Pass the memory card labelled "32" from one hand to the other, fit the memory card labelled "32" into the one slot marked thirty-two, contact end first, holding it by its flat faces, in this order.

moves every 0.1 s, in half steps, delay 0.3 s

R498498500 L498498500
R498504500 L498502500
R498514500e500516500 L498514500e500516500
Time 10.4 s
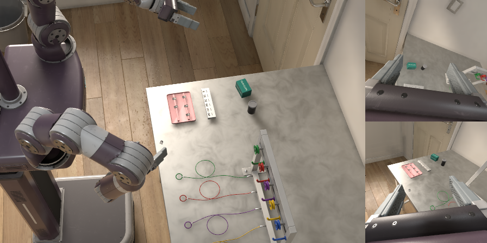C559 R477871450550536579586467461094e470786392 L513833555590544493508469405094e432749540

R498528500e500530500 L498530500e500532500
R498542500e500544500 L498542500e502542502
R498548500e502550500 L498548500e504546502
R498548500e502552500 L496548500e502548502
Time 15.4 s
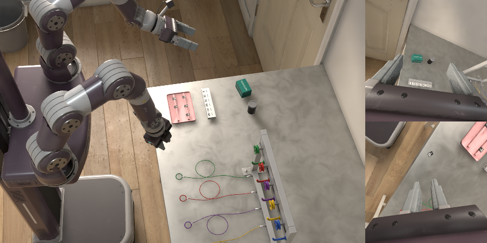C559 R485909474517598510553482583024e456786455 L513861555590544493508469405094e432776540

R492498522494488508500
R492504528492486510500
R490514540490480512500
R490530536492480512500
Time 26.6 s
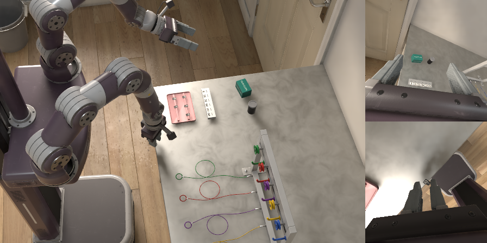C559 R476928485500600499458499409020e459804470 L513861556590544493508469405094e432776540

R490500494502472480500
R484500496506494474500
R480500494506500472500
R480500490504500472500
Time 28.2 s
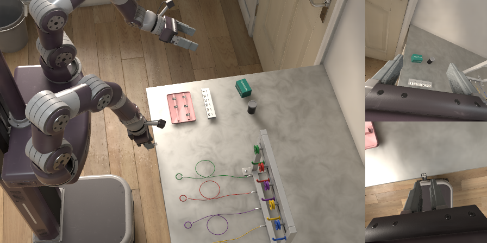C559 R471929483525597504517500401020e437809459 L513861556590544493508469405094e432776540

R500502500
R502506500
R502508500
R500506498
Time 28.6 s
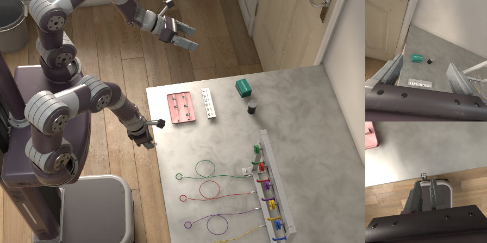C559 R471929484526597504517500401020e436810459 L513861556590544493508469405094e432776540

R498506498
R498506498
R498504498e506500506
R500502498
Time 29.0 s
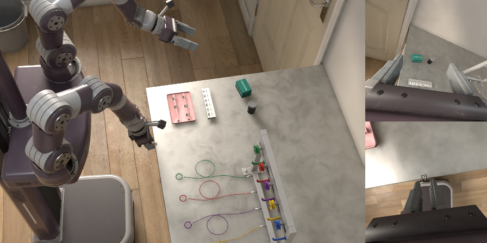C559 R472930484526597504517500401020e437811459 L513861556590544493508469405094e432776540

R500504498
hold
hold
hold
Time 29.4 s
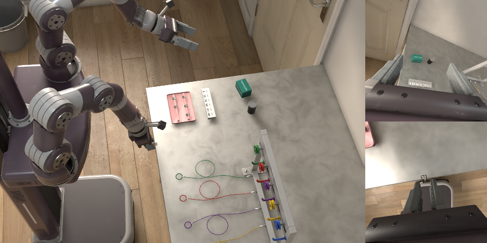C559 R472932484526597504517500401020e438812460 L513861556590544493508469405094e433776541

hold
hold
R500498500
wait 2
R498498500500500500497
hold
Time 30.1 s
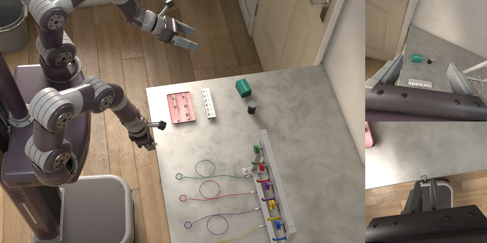C559 R472932484526597504517500401020e438813460 L513861556590544493508469405094e433776541

R498498498500500500497
hold
R498500498500500500497
hold
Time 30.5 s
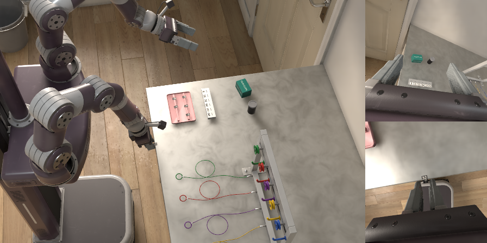C559 R472932484526597504517500401017e438812461 L513861556590544493508469405094e433776541

R500498498500500500497
hold
hold
hold
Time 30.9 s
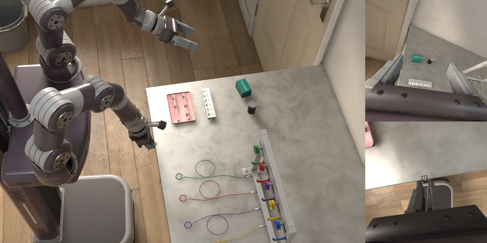C559 R472932484525597504517499401011e438812461 L513861556590544493508469405094e433776541

R498476500502502500500
R500458508502506502515
R510466526500516508500
R520484544500526514500
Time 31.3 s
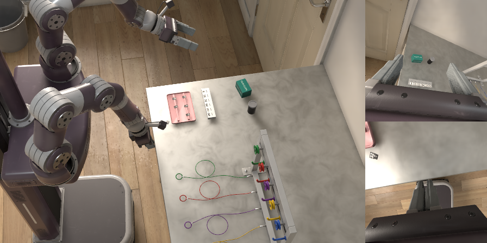C559 R472932484525597504517499401007e439812461 L513861556590544493508469405094e433776541

R527494552500532518500
R529494552502532518500
R529490554504532516500
R527488556504532514500
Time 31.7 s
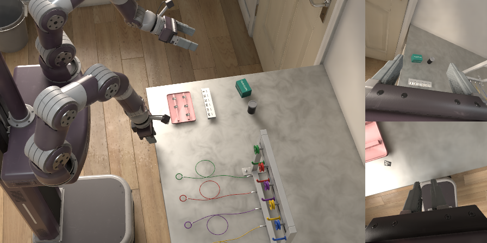C559 R474926490520598502505501400022e444805468 L513861555590544493508469405094e433776540

R525490556502532516500
R523494552502530516500
R516508534504520510500
R508522514502510504500
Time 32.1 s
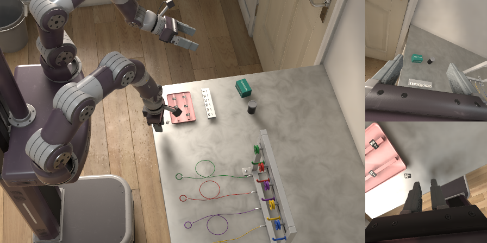C559 R481925501508600499481501402022e454806477 L513861556590544493508469405094e433776540

R502516504
R498504500
hold
hold
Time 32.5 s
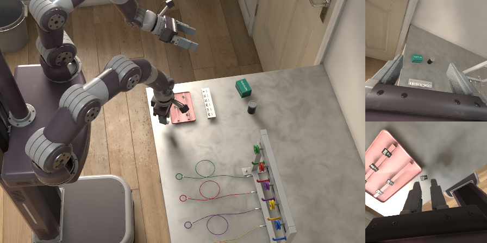C559 R484927509499600499465499406022e457813479 L513861556590544493508469405094e433776540

hold
R500502498
R502504500502502498500
R500506500
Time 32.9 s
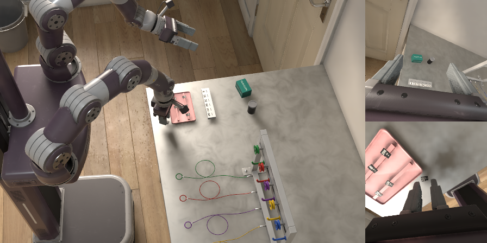C559 R484927510500600499465499406022e457814479 L513861556590544493508469405094e433776540

R498506498
R498506498
R500504498
R500502498
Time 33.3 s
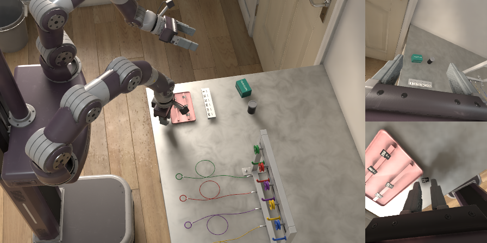C559 R485929510500600500464500407022e457815479 L513861556590544493508469405094e433776540

R498502498
R498504498
R498504498
R498502498
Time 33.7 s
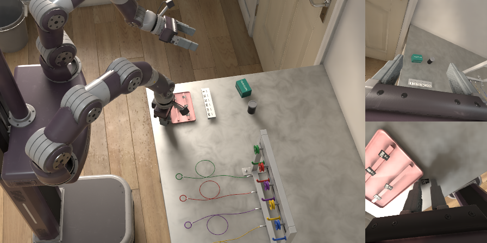C559 R485930510500600500464500407022e457816479 L513861556590544493508469405094e433776540

R498498498
hold
hold
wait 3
R498500498
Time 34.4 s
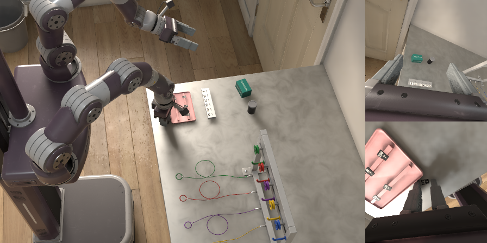C559 R485931510500600500464500407022e457816480 L513861556590544493508469405094e433776540

R498500498500500500497
hold
R498500498500500500497
hold
R500500500502500500497
hold
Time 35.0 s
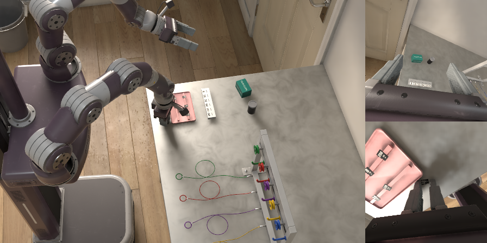C559 R485931509500600500464500407017e457816480 L513861555590544493508469405094e433776540

R500500498500500500497
hold
hold
R498500496502514500496
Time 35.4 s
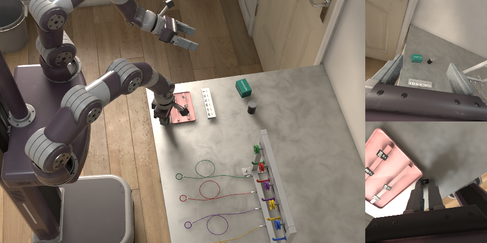C559 R485931510500600500464500407015e457816479 L513861556590544493508469405094e433776540

R498500492502528500508
R496500490500534500500
R494502488498534500500
R494502490498528500500
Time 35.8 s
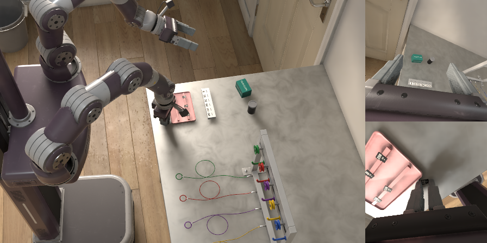C559 R485931509500600501458501409014e457816479 L513861556590544493508469405094e433776540

R496502494500514500500
hold
R498502496
hold
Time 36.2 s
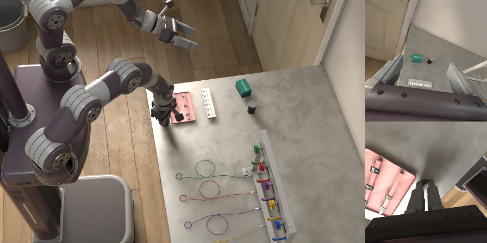C559 R484930508500600500439500421012e457815479 L513861556590544493508469405094e433776540

R498498498500500500500
hold
hold
hold
hold
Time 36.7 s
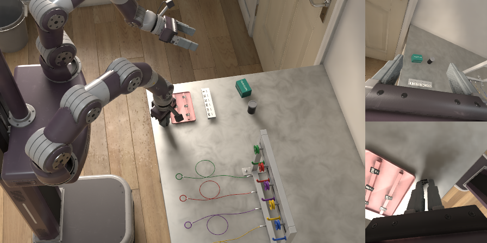C559 R484930508500600500439501421012e457815479 L513861556590544493508469405094e433776540

R500496498
R500492498500500500508
hold
R498496500500498500500
R500498498500486500500
R504500496500476500500
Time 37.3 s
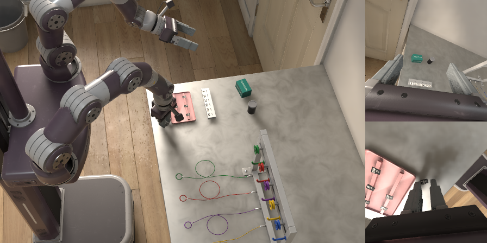C559 R484930508500600500439500421020e457815479 L513861556590544493508469405094e433776540

R502502496500482500500
R500502498
R500502500
R498502498
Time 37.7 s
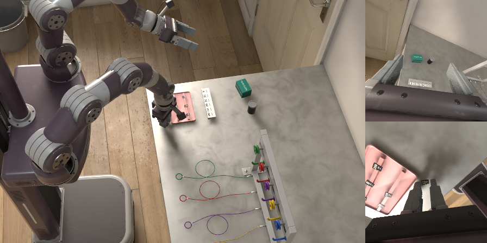C559 R485930508500600500448500414020e457815479 L513861556590544493508469405094e433776540

R498502498
R498502498
hold
R498502498500500500497
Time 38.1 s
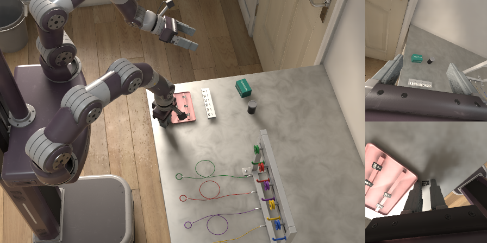C559 R485931508500600500449500414020e458816479 L513861556590544493508469405094e433776540

R498502498500500500496
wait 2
R498502496502514500500
R496502492502528500500
R492502490500532500500
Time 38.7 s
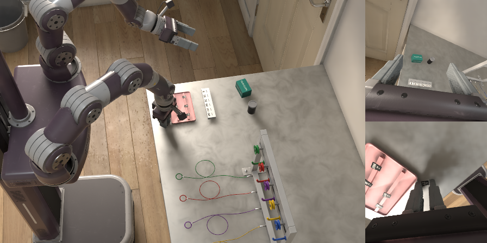C559 R485931508500600500449500414017e458816479 L513861555590544493508469405094e433776540

R490502488498534500500
R488502488500534500500
R488502490500534500500
R488502490500534500500
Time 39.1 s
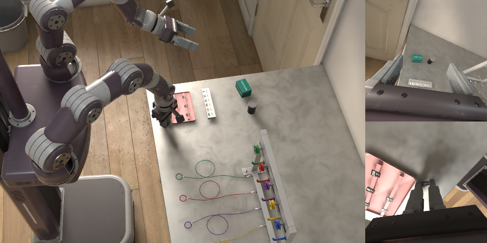C559 R485931507500600501436500423016e458815478 L514861556590544493508469405094e433776540

R488502492500532500500
R488502492500532502500
R488502492500534502500
R488502494500534500500
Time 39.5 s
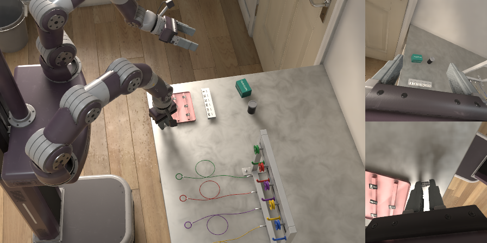C559 R483931505501600500419501442016e457814478 L513861555590544493508469405094e433776540

R486502494500532500500
R486502494500532500500
R486502496500532500500
R486502496500520502500
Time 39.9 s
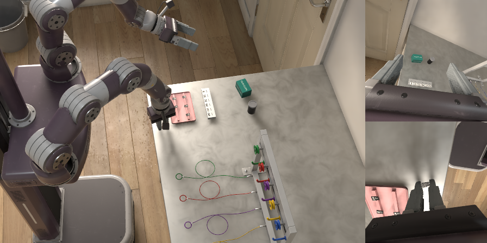C559 R482931504501600500407500463016e457813478 L513861556590544493508469405094e433776540

R486502498
R484502498500500500500
R484502496
R484502496
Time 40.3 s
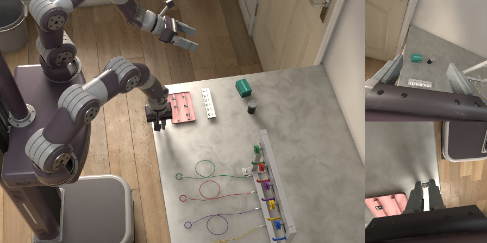C559 R480931503500600500401500483016e456812478 L513861555590544493508469405094e433776540

R484502496
hold
hold
hold
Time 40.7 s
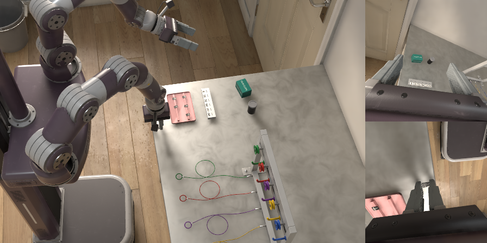C559 R477931503501600500401501483016e455811478 L513861556590544493508469405094e433776540

R492502498
R488502496
R486502496
R486502496
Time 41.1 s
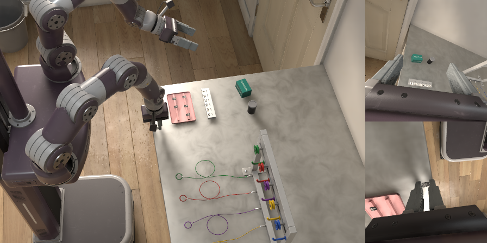C559 R476931503500600500401500484016e454811479 L513861556590544493508469405094e433776540

R488502496
R488502498
hold
hold
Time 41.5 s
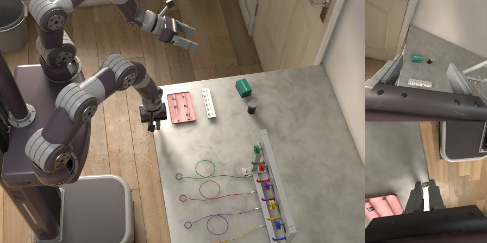C559 R474931503500600500401500484016e454811479 L513861555590544493508469405094e433776540

hold
R500498498
hold
hold
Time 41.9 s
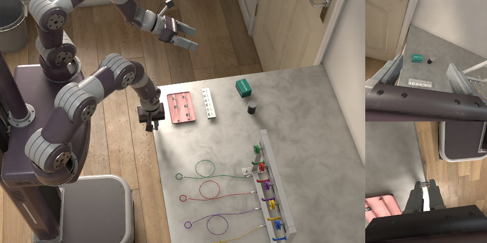C559 R473931503500600500401500483016e453810479 L513861556590544493508469405094e433776540

hold
R498498498500500500506
hold
hold
R500490498
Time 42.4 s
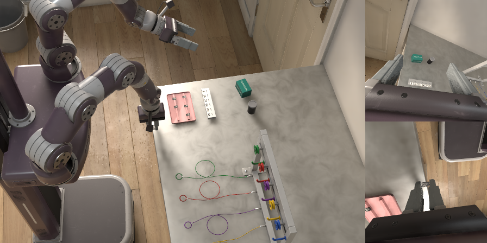C559 R473931503500600500401500483016e453810479 L513861556590544493508469405094e433776540

R500480498500496500500
R498482498500464500500
R498492498500424500500
R500498500500402500500
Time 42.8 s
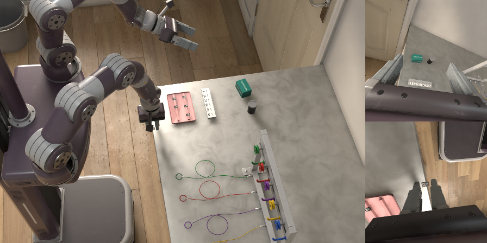C559 R473930503500600500401500483022e453810479 L513861556590544493508469405094e433776540

R500500500500396500500
R498498498502396500500
R498498498502398500500
R498498498500398498500
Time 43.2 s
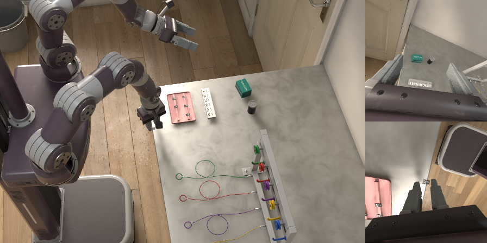C559 R473928503500600500420500440022e453808479 L513861556590544493508469405094e433776540

R498498498500400498500
R492500494500432492500
R482504490502474482500
R480502490502496480500
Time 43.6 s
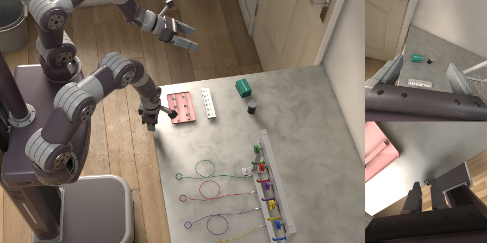C559 R473928503500600500486500401022e453808478 L513861555590544493508469405094e433776540

R480500492504500484500
R486500494504502490500
R494500498
hold
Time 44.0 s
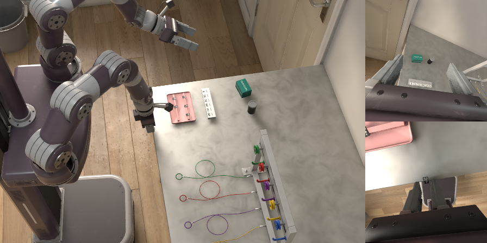C559 R470929501510600501517500401022e448807479 L513861556590544493508469405094e433776540

hold
R500502496498498500497
R500506496
R500508498500500500497
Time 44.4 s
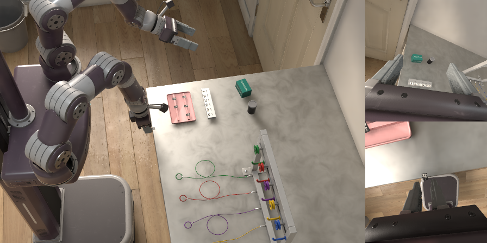C559 R469929501514599503516501401022e445807478 L513861555590544493508469405094e433776540

R500506498
R500504498
R498504498
R498504498
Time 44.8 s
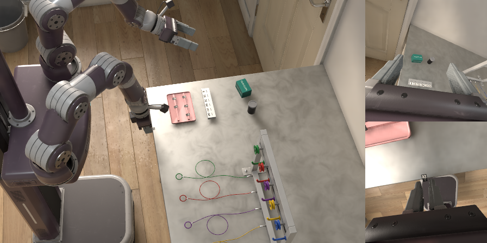C559 R469930501514599502517500401016e446808478 L513861556590544493508469405094e433776540

R498504498
hold
R498506498
hold
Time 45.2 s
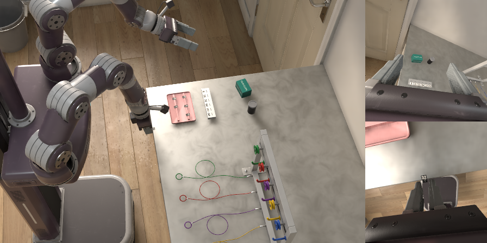C559 R469931501514599502517500401016e446809478 L513861555590544493508469405094e433776540

hold
R498500498498500508500
R496496496498498514500
R498494496498498514500
